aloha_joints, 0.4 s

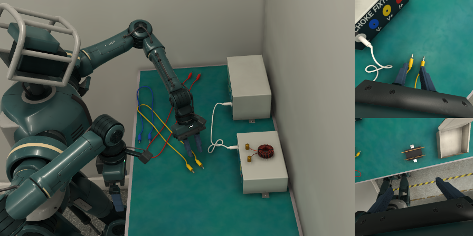R joints 3 117 30 124 -49 99 -136, 281 -307 357, 0 0 -100, 0 -100 0, 110. L joints 97 38 -117 105 87 -47 6, 475 103 66, 18 -29 -94, -87 -49 -1, 31. Torso joints 404. Base. Camera 491 -1168 1344, -4 75 -66, 100 -1 -8
[1.695, 0.663, -2.046, 1.824, 1.519, -0.813, 0.109, 0.28, 0.056, 2.035, 0.518, 2.172, -0.859, 1.722, -2.370, 1.00, 0.404, 0.000, 0.000, 0.000]

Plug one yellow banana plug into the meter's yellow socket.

[1.640, 0.641, -2.053, 1.768, 1.496, -0.779, 0.090, 0.28, 0.056, 2.035, 0.518, 2.173, -0.859, 1.722, -2.370, 1.00, 0.404, 0.000, 0.000, 0.000]
